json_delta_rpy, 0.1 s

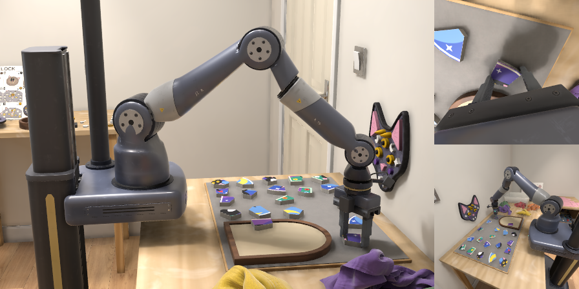R 580 -193 30, 0 0 -100, 45 -89 0, 59. Base. Camera 89 -1400 611, 12 96 -26, 99 -13 -1

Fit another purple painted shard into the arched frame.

{"arm": {"position": {"x": -0.9, "y": -0.2, "z": 11.8}, "rotation": {"roll": 0.0, "pitch": 0.1, "yaw": 0.5}, "grip": 0.49}}
